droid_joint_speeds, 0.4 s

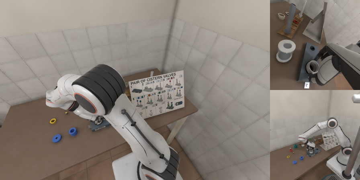R joints -38 29 100 -50 101 123, 472 211 62, 0 1 -100, -31 -95 -1, 38, tips 21 26 176, 21 108 178, 9 63 92, -14 58 82, -31 58 74. Torso joints 519. Base. Camera 16 126 737, 64 -28 -71, -40 -92 0

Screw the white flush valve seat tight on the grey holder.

[-0.21, -0.52, 0.78, -0.44, -1.11, -0.56, 0.71, 0.000, 0.000, 0.000, 0.000, 0.000, 0.000, -0.003, -0.003, 0.024, 0.000, -0.002, 0.016, 0.001, 0.000, 0.010, 0.000, 0.000, 0.000, 0.000]
